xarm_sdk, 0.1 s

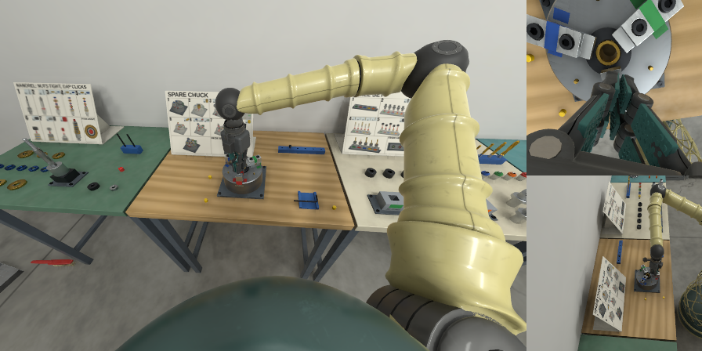R 625 -62 988, 0 0 -100, -72 -69 0, 3. Base. Head -15 45. Camera 129 -22 1427, 68 -18 -71, -26 -97 0
arm.set_servo_cartesian([625.0, -61.6, 988.2, -180.0, -0.3, -46.0])
arm.set_gripper_position(22)
base.move(0.0, 0.0, 0.0)
head.move(-15.0, 45.0)

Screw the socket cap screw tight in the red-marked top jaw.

arm.set_servo_cartesian([625.4, -61.5, 988.0, -180.0, -0.3, -42.5])
arm.set_gripper_position(97)
base.move(0.1, 0.0, 0.0)
head.move(-14.9, 44.9)
